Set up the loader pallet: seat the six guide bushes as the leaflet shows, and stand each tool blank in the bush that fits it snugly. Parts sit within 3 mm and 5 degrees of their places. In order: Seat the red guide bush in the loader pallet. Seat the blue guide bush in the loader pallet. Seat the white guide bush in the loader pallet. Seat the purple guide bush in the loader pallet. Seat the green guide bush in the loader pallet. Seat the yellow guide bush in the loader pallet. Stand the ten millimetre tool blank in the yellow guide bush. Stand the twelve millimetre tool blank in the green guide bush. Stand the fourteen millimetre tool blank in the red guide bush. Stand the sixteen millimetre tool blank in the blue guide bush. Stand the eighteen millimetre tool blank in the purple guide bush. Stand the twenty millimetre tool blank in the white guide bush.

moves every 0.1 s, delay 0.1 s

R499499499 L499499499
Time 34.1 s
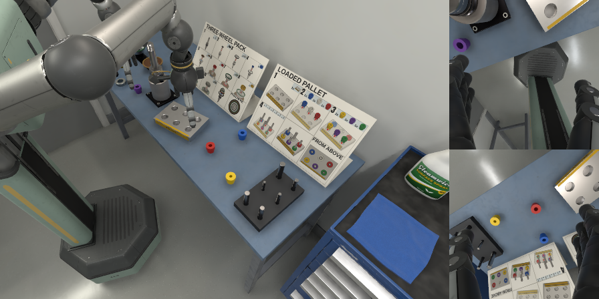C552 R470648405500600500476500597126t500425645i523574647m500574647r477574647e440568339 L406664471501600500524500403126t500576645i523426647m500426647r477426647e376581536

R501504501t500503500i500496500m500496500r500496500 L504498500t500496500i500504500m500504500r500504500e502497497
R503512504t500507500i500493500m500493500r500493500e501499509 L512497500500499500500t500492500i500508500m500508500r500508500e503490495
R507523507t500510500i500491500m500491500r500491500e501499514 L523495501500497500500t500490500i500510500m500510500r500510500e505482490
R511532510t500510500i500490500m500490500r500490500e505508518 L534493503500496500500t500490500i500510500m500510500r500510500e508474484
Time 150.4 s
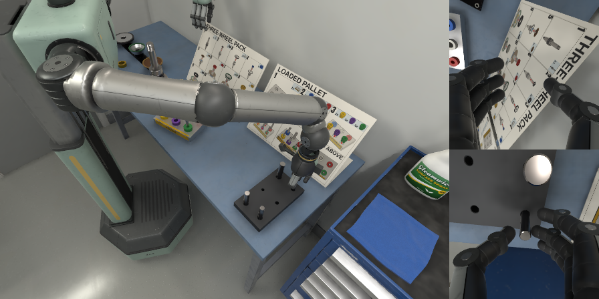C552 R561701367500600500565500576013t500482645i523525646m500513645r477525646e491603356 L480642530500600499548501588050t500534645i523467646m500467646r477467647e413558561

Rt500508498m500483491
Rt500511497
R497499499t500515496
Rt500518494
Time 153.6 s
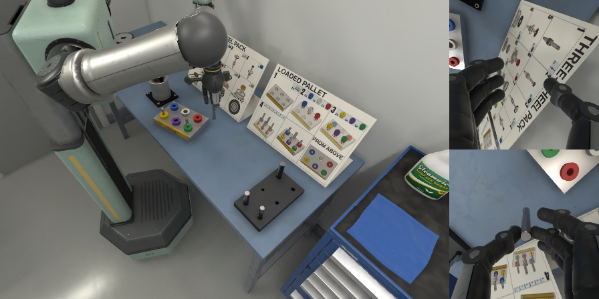C552 R488672436500600500475500597007t500489645i523525646m500514644r477525646e486571366 L480642530500600499548501588050t500534645i523467646m500467646r477467647e413558561

R467514539501488500500
R468521536501490500500e502512546
R476525528501492500500e501514538
R484526518500493500500
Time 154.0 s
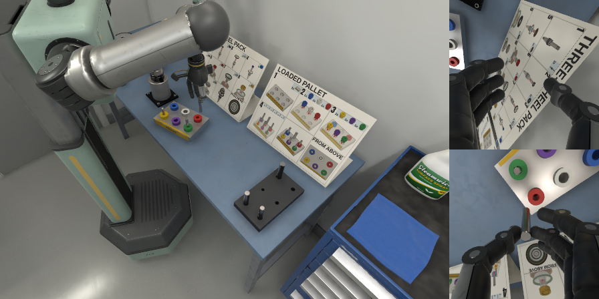C552 R474680453500600500459500591007t500489645i523525646m500514644r477525646e488575386 L480642531500600499548501588050t500534645i523467646m500467646r477467647e413558561

R490522509500495500500
R495516503501497500500
R499508500
hold
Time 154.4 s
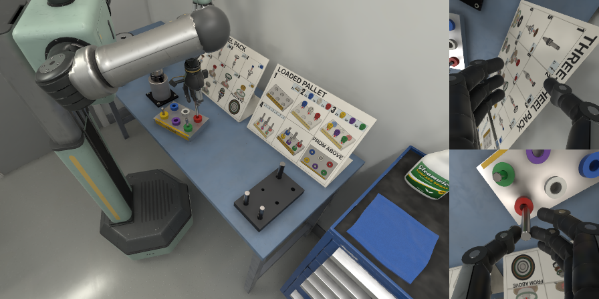C552 R471689458500600500453500588007t500489645i523525646m500514644r477525646e488581395 L480642530500600499548501588050t500534645i523467646m500467646r477467647e413558561

hold
hold
hold
hold
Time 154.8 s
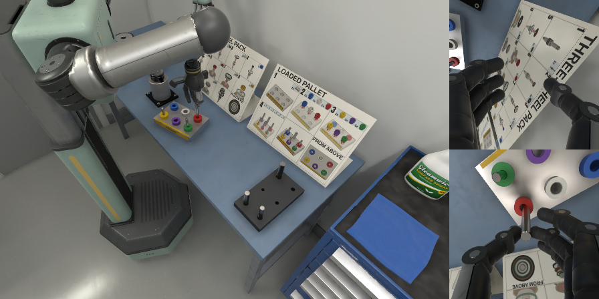C552 R471689458500600500453500588007t500489645i523525646m500514644r477525646e489582395 L480642530500600499548501588050t500534645i523467646m500467646r477467647e413558561

R500499498
hold
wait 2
R499500498
R499502496
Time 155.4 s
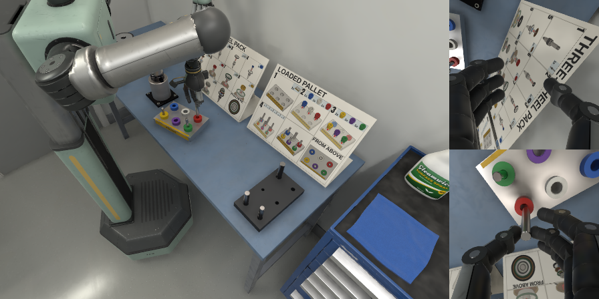C552 R471689457500600500453500588007t500489645i523525646m500514644r477525646e489582395 L480642530500600499548501588050t500534645i523467646m500467646r477467647e413558561

R498503495
R498504496
R499504498
R500504499
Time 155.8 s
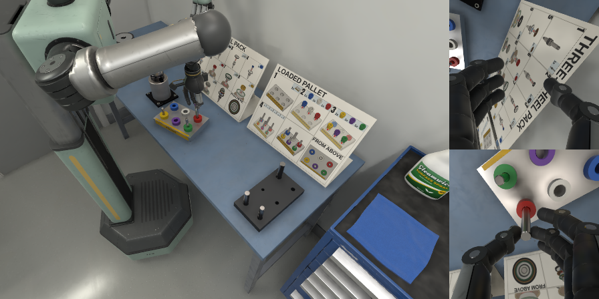C552 R471691456500600500453500588007t500489645i523525646m500514644r477525646e489583394 L480642530500600499548501588050t500534645i523467646m500467646r477467647e413558561

R499504499
R499505499
R499505499
R499505499
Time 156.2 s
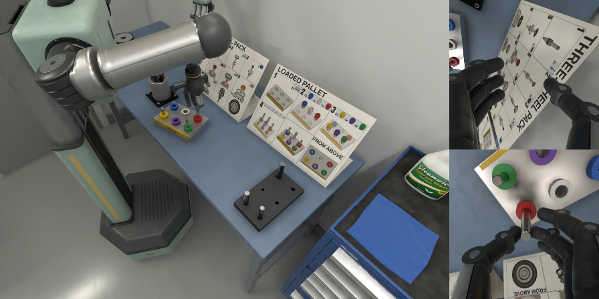C552 R471693456500600500453500588007t500489645i523525646m500514644r477525646e489585395 L480642530500600499548501588050t500534645i523467646m500467646r477467647e413558561

R499504499
R499504499
R499505499
R499505499
